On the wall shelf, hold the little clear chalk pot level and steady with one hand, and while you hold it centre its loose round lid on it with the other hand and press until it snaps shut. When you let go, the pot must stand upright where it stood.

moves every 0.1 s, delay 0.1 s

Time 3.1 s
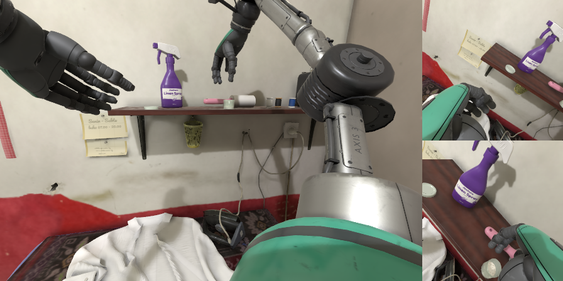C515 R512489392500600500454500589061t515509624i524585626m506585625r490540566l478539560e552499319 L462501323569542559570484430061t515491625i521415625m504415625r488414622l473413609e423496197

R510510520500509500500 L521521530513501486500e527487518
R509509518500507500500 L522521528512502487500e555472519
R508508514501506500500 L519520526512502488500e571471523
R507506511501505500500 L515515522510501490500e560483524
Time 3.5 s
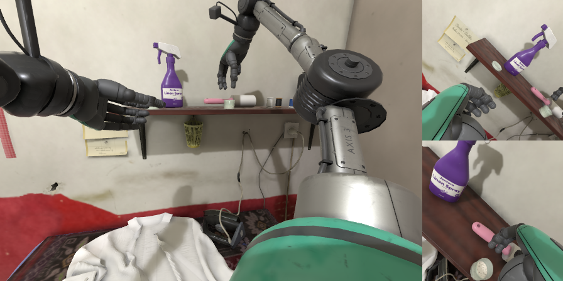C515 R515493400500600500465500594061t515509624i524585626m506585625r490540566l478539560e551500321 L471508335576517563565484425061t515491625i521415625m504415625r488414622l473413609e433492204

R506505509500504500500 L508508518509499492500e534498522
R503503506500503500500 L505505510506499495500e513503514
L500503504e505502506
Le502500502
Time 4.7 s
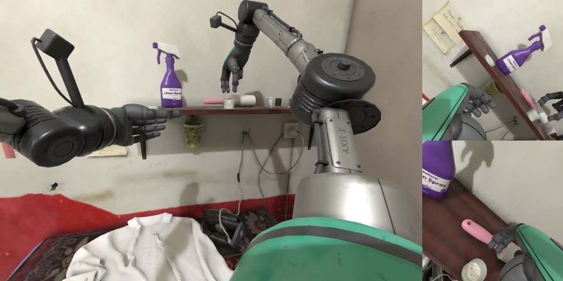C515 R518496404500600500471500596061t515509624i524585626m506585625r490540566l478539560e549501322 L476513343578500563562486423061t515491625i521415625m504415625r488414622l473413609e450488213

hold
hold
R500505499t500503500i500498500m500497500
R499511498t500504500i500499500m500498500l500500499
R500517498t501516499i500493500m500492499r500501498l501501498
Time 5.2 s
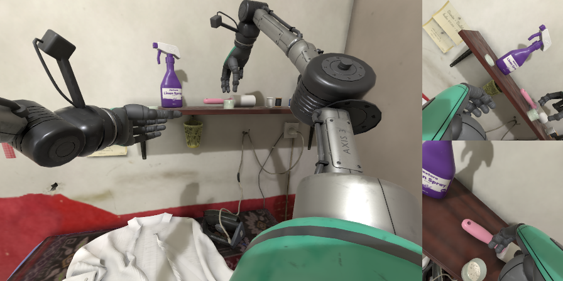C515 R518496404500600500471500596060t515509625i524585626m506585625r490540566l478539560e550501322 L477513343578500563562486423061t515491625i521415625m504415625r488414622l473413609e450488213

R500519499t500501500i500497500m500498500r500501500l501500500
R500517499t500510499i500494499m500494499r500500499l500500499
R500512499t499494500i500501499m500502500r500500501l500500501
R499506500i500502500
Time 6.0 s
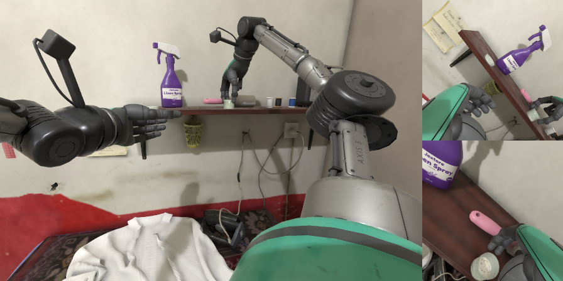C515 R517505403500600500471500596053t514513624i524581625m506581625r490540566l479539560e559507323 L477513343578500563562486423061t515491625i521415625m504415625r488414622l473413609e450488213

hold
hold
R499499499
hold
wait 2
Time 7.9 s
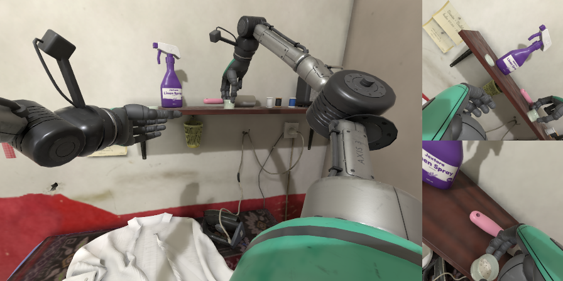C515 R517505403500600500471500596035t515520624i524571625m506570626r490540566l479539560e559507322 L477513343578500563562486423061t515491625i521415625m504415625r488414622l473413609e450488213

R500492500t501512498i499494499m500496499r500500497
R498485497t501512498i499492499m500495499r500500497l501501497
R490483486r500500497
R481485473500499500500t501513497r500500497l500500498
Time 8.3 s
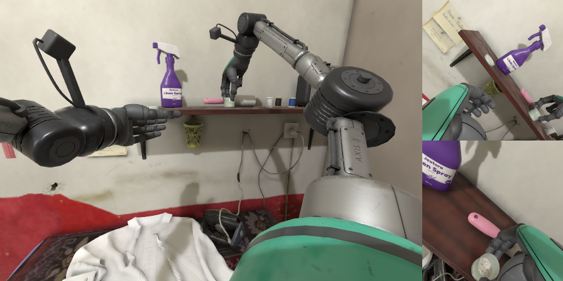C515 R517502403500600500471500596033t515522624i524570626m506570625r490540562l479540556e557505322 L477513343578500563562486423061t515491625i521415625m504415625r488414622l473413609e450488213

R474490462i499492498m500495498r500500497l500500498e510493488
R471495456500499500500t501515497i499491498m500494498l500500498
R470498454500499500500t501517496r500501497l500501498
R469499454i499490498m500493498l500501498
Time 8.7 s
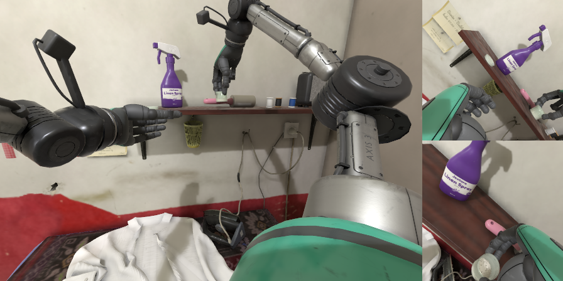C515 R508498390500600501470499595032t515522624i524570626m506570625r490540559l479540553e560502318 L477513343578500563562486423061t515491625i521415625m504415625r488414622l473413609e450488213

R469499455499498500500
R469499455t502517496r499501499l500501499
R469498455
R468498454499499501500
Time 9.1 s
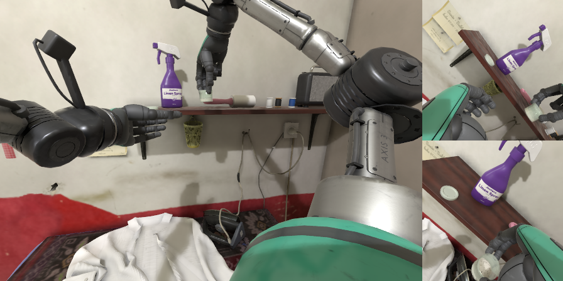C515 R496498371500600501468500595032t515522624i524570626m507570625r490541557l478541551e562500314 L477513343578500563562486423061t515491625i521415625m504415625r488414622l473413609e450488213

R468499453499498500500r500502499
R469500454
R473505460500498500500
R477512467
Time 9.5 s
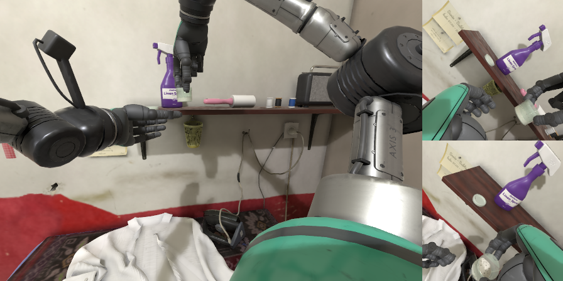C515 R483498353501600500467500594032t515522624i524570626m507570625r490543556l478542551e559495310 L477513343578500563562486423061t515491625i521415625m504415625r488414622l473413609e450488213

R487518480 L500500500
R495519493
R500513500499500501500
hold
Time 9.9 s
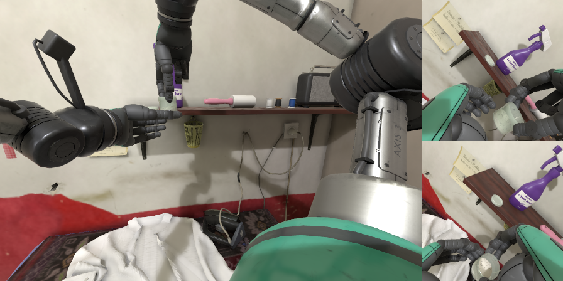C515 R477504344501600501466499594032t515522624i524570626m507570625r490543556l478542551e560495309 L476513343578500563562486423061t515491625i521415625m504415625r488414622l473413609e450488213

hold
hold
hold
R500500500
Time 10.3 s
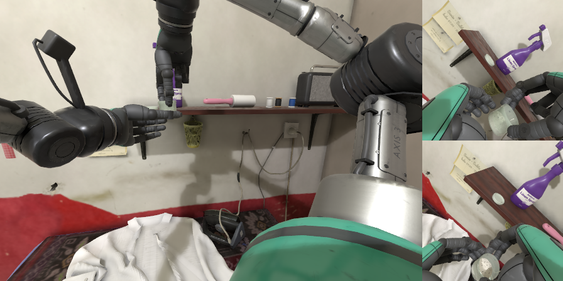C515 R477505344500600500466500594032t515522624i524570626m507570625r490543556l478542551e560496309 L476513343578500563562486423061t515491625i521415625m504415625r488414622l473413609e450488213

hold
hold
R500500501
Rt503517496i498490497
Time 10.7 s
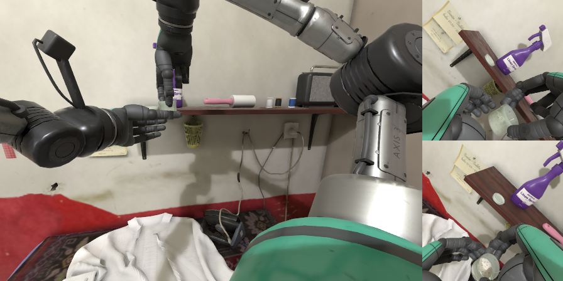C515 R477506344500600500466500594032t515522624i524570626m507570625r490543556l478542551e560496310 L476513343578500563562486423061t515491625i521415625m504415625r488414622l473413609e450488213

R500500500
hold
hold
R501501500 Lt500496500i500505500m500505500r500505500l500505500
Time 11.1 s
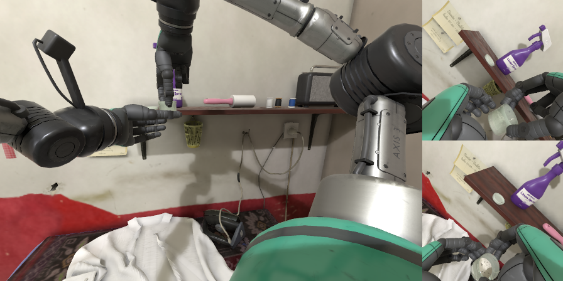C515 R477506344500600500466500594032t516522624i524570625m507569625r490543556l478542551e561496310 L476513343578500563562486423061t515491625i521415625m504415625r488414622l473413609e450488213

R502502499
R502502499 Lt500496500i500505500m500505500r500505500l500504500
R502501499 Lt500496500i500505500m500505500r500505500l500504500
R501501499 Lt500496500i500505500m500505500r500505500l500504500
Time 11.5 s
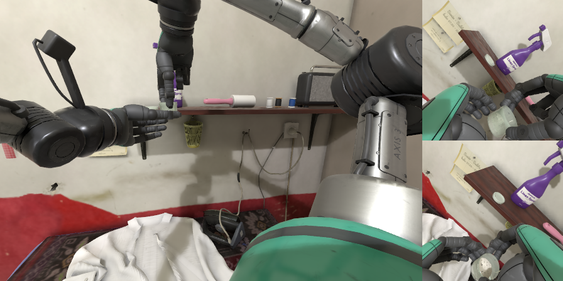C515 R478506344500600500466500594032t516522624i524570625m507569625r490543556l478542551e561496310 L476513343578500563562486423052t515487625i521420625m504420625r488419622l473418609e450488213

Lt500496500i500505500m500505500r500505500l500504500
Lt500496500i500505500m500505500r500505500l500504500
Lt500496500i500505500m500505500r500505500l500504500
Lt500496500i500505500m500505500r500505500l500504500
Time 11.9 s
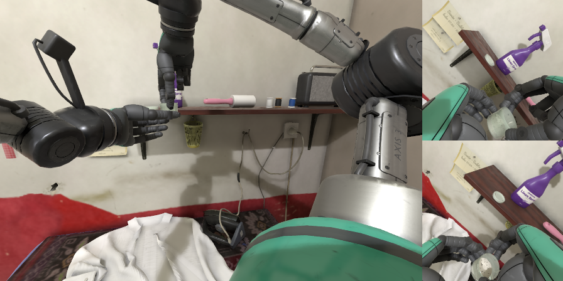C515 R478507344500600500466500594032t516522624i524570625m507569625r490543556l478542551e562497310 L476513343578500563562486423041t515482625i521427625m504426625r488426622l473423609e450488213

Lt500495500i500501500m500505500r500505500l500504500
Lt500495500m500505500r500505500l500505500
Lt500499500m500505500r500505500l500505500
Lm500505500r500505500l500505500
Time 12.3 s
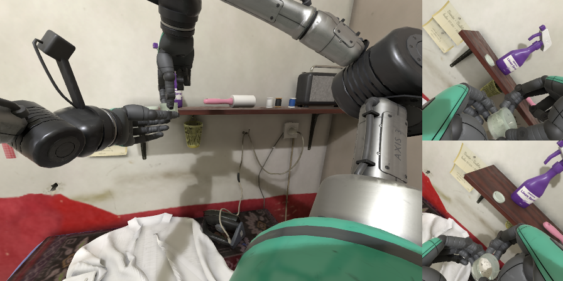C515 R478507344500600500466500594032t516522624i524570625m507569625r490543556l478542551e562497310 L476513343578500563562486423033t515478625i521428626m504433625r488432622l472429609e450488213

Lm500505500r500505500l500505500
Rt501517496i499490498m499494498 Lm500505500r500505500l500505500
Lm500505500r500505500l500506500
Lm500505500r500505500l500506500
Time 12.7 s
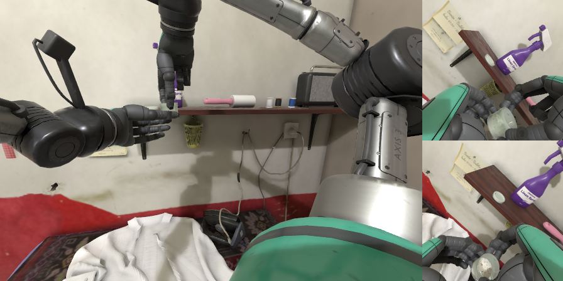C515 R478507344500600500466500594032t516522624i524570625m506569625r490543556l478542551e562497310 L476513343578500563562486423030t515479625i521428626m504439626r488439622l472435609e450488213

Lm500506500r500505500l500506500
Lm500506500r500505500l500506500
Lt500496500i500502500m500503500r500503500
Lt500491498i500505499m500500499r500497500l501498500
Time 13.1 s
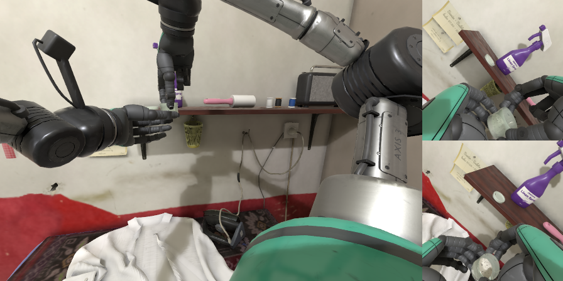C515 R478507344500600500466500594032t516522624i524570625m506569625r490543556l478542551e562497310 L476513343578500563562486423027t515479625i521428626m504446626r488445622l472443610e450488213

R500499499 L499499499t500487497i500507498
L498499499t501484496i500509498m500504498r500499500l500498500
hold
Rt500517496 Lt502484497i499510499
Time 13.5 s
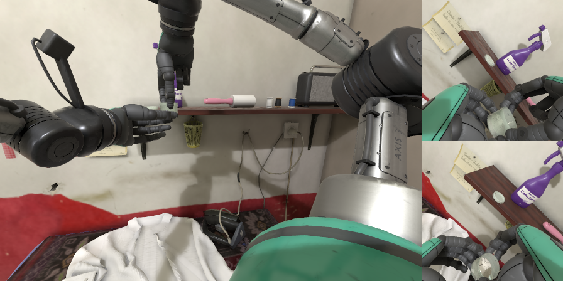C515 R478507343500600500466500594032t516522624i524570626m506569625r490543556l478542551e561496310 L476513343578500563562486423023t515476624i521428625m504447625r488443622l473441610e449488213

Lt502483496i499511498
Lt502481496i499512498m500502499
Lt502480495i499513497m500503499r500501500l500501500
hold
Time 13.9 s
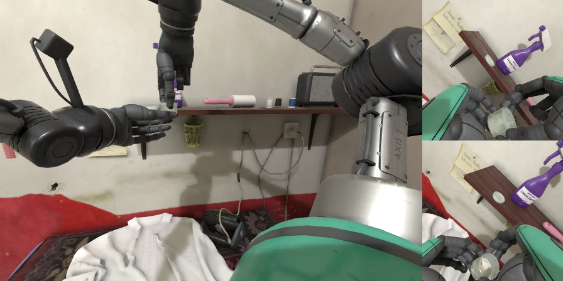C515 R478507344500600500466500594032t516523624i524570626m506570625r490543556l478542551e562496310 L476513342578500563562486423021t514475624i521428626m504449624r488444622l472442610e449488213

Lt502479495i500514497r500501500l500502500
hold
hold
hold
